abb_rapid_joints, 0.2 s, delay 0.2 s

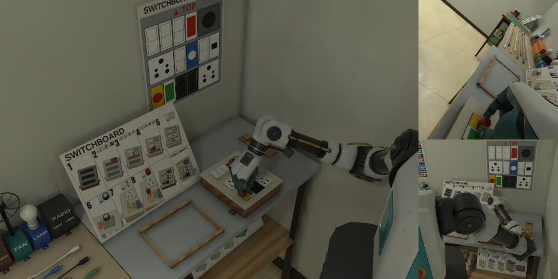R joints 9 43 105 74 -83 -47, 429 -324 76, 1 2 -100, 48 88 3, 4, tips 15 33 124, 16 60 125, 6 45 62, -10 42 56, -22 42 51. Torso joints 368. Base. Camera 237 612 1051, 25 -74 -63, -95 -32 0
MoveAbsJ [8.7,43.0,105.4,74.3,-82.5,-47.5], vmax, fine, tool0;
g_MoveTo 4.3;
Set_thumb [15.0,33.1,123.6];
Set_index [15.7,59.7,124.9];
Set_middle [6.3,45.1,62.4];
Set_ring [-10.1,42.4,55.9];
Set_little [-22.0,41.8,50.7];
Set_torso [368.2];
Set_base [0.0,0.0,0.0];

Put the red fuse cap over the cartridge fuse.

MoveAbsJ [6.5,43.8,107.7,72.0,-79.0,-42.0], vmax, fine, tool0;
g_MoveTo 0.0;
Set_thumb [16.1,45.7,119.3];
Set_index [17.8,46.7,120.3];
Set_middle [6.3,45.1,62.3];
Set_ring [-10.6,41.9,56.5];
Set_little [-21.7,41.8,50.5];
Set_base [0.0,-0.2,0.0];
